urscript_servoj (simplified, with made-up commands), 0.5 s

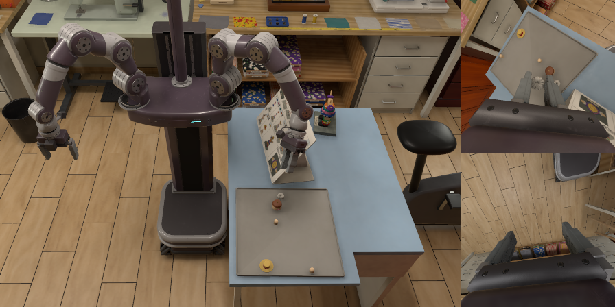R joints 43 11 31 99 0 39 -43, 323 -432 248, 0 0 -100, 0 100 0, 94. L joints 57 -2 64 82 56 43 12, 363 426 226, 54 -21 -82, -79 -46 -41, 29. Torso joints 806. Base. Camera 1305 183 1374, -66 2 -75, 1 100 1
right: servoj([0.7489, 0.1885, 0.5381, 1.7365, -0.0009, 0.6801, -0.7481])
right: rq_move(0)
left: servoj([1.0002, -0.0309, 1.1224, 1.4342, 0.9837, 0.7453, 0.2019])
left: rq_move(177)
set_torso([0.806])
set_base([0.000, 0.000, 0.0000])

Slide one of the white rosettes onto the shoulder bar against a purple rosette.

left: servoj([1.2572, -0.2014, 1.0107, 1.5129, 0.6183, 0.9002, -0.0527])
left: rq_move(204)
set_base([0.000, 0.000, -0.0001])
